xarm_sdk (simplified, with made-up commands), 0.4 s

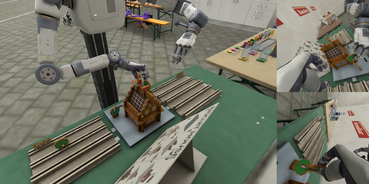R 369 70 135, 73 3 -69, 1 100 6, 2, tips 14 37 124, 23 53 126, 6 54 125, -10 43 56, -22 42 51. L 477 199 273, 6 -22 -97, -26 94 -23, 31, tips 15 -24 124, 24 -70 125, 7 -70 125, -10 -40 66, -21 -39 60. Base. Camera 914 -356 618, -64 44 -63, 59 81 -4
right.set_servo_cartesian([368.5, 69.6, 134.7, 175.0, 46.5, 175.9])
right.set_gripper_position(15)
right.move_thumb(14.5, 36.9, 124.4)
right.move_index(23.4, 52.7, 126.0)
right.move_middle(5.7, 54.5, 125.2)
right.move_ring(-10.1, 43.5, 55.7)
right.move_little(-21.9, 41.6, 50.9)
left.set_servo_cartesian([477.2, 199.5, 273.4, -166.8, -0.2, -164.7])
left.set_gripper_position(277)
left.move_thumb(14.8, -23.6, 124.1)
left.move_index(23.9, -70.2, 125.3)
left.move_middle(6.6, -69.7, 125.2)
left.move_ring(-9.9, -40.3, 65.8)
left.move_little(-21.1, -39.3, 59.5)
base.move(0.0, 0.0, 0.0)

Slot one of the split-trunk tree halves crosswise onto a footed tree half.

right.set_servo_cartesian([368.6, 69.6, 96.7, 175.0, 46.6, 175.9])
right.set_gripper_position(3)
right.move_thumb(18.3, 54.0, 118.4)
right.move_index(20.9, 41.6, 121.6)
right.move_middle(5.8, 47.3, 121.5)
right.move_ring(-10.2, 43.7, 55.5)
right.move_little(-21.3, 41.1, 51.3)
left.set_servo_cartesian([477.1, 199.5, 273.5, -166.8, -0.2, -164.7])
left.set_gripper_position(278)
left.move_thumb(14.8, -23.7, 124.0)
left.move_index(23.9, -70.7, 125.4)
left.move_ring(-10.0, -40.4, 65.1)
left.move_little(-21.6, -39.3, 59.6)
base.move(0.0, 0.1, 0.0)
